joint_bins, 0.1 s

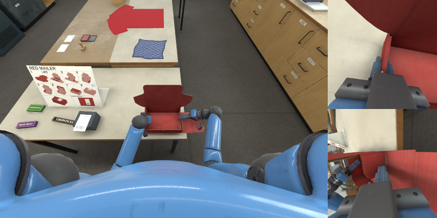R joints 14 -1 97 51 -94 -9, 462 -132 833, 18 75 -64, 9 -66 -75, 0. L joints -19 -12 116 -10 -75 19, 456 126 826, 51 0 -86, 1 -100 0, 13. Torso joints 674. Base. Head 0 60. Camera 94 -1 1583, 50 0 -87, 0 -100 0

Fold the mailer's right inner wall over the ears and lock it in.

131 130 137 112 116 129 1 128 128 128 128 128 128 12 128 128 128 128 128 128
